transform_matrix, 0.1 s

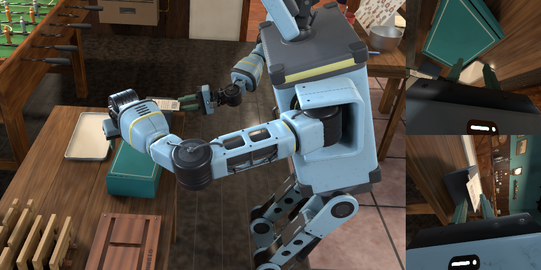R 422 -337 82, 97 1 -24, 24 -1 97, 30. L 592 55 167, 16 -34 -93, 90 44 -1, 46. Base. Camera 348 1144 1002, -1 -81 -59, -100 -2 4
right matrix: -0.003 0.242 0.970 0.422 1.000 -0.013 0.007 -0.337 0.014 0.970 -0.242 0.082; gripper: 0.030
left matrix: -0.413 0.897 0.156 0.592 0.832 0.441 -0.335 0.055 -0.370 -0.008 -0.929 0.167; gripper: 0.046
base: 0.000 0.000 0.000

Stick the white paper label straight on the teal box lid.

right matrix: -0.003 0.217 0.976 0.435 1.000 -0.013 0.006 -0.336 0.014 0.976 -0.217 0.081
left matrix: -0.413 0.897 0.156 0.592 0.832 0.441 -0.336 0.055 -0.370 -0.009 -0.929 0.167; gripper: 0.013
